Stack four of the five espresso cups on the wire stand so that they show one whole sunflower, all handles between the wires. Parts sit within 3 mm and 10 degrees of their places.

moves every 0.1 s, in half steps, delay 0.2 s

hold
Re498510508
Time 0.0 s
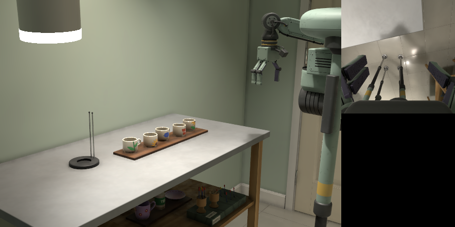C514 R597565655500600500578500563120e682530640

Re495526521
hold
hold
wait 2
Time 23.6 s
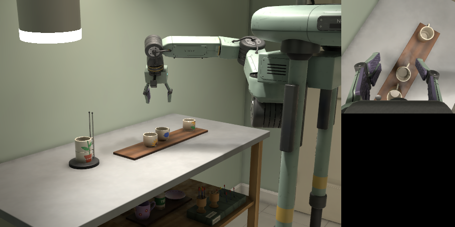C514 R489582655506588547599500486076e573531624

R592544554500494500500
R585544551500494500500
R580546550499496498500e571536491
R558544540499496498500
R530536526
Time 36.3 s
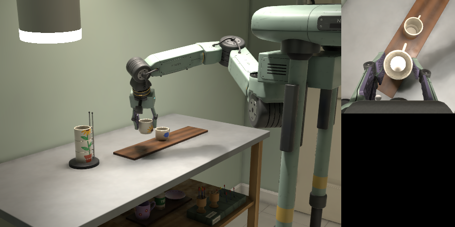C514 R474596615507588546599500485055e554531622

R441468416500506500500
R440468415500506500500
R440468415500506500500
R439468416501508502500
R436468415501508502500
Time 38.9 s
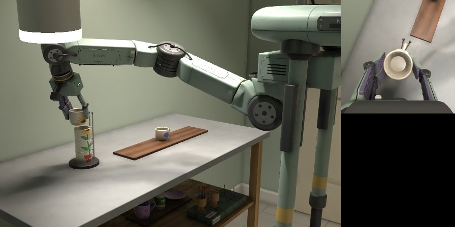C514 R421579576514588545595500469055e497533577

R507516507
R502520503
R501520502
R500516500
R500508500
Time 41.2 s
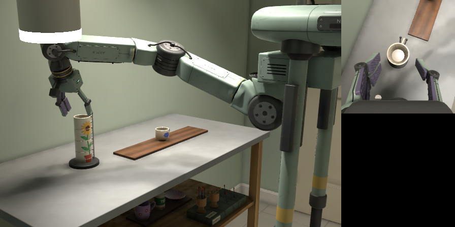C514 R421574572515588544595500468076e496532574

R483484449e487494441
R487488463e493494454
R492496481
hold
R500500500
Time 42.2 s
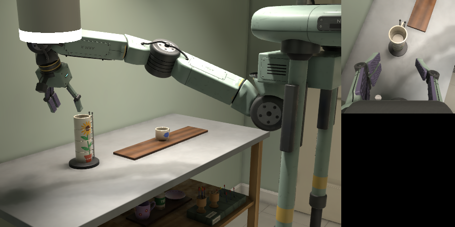C514 R416569559515588545595500468076e491531558

hold
hold
hold
hold
hold
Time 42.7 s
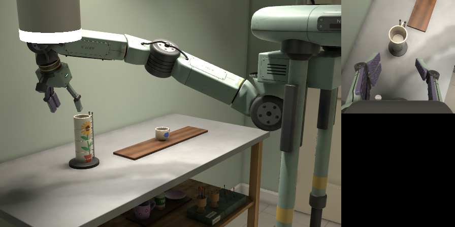C514 R416569559515588545595500468076e492531558

done
